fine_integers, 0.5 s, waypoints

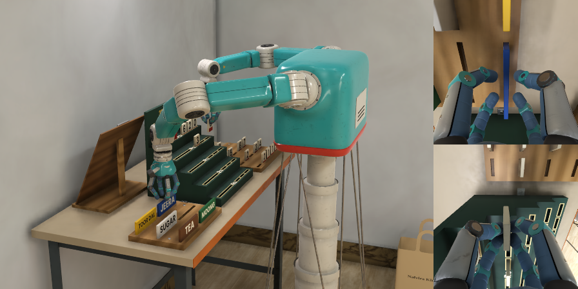R 500 -164 991, 0 0 -100, -72 69 0, 9, tips 0 -10 121, 13 0 122, 0 12 122, -10 0 122. L 456 333 858, 0 0 -100, 70 72 0, 33, tips 0 23 123, 23 0 123, 0 -23 123, -23 0 123. Base. Camera -454 2049 1618, 37 -88 -29, -92 -38 -1
50024,-16369,99088,12267,-28915,39,879,0,-981,12125,1254,0,12161,0,1239,12194,-1001,0,12219,45571,33316,85832,11835,29076,-13,3285,0,2340,12345,2327,0,12303,0,-2284,12295,-2314,0,12289,0,0,0

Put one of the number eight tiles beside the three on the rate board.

49275,-7364,98253,12254,-28894,18,0,0,277,11307,-894,0,10778,0,-984,10783,1249,0,10717,45582,33330,85822,11836,29077,-18,3311,0,2337,12349,2378,0,12302,0,-2295,12291,-2403,0,12294,8,0,0
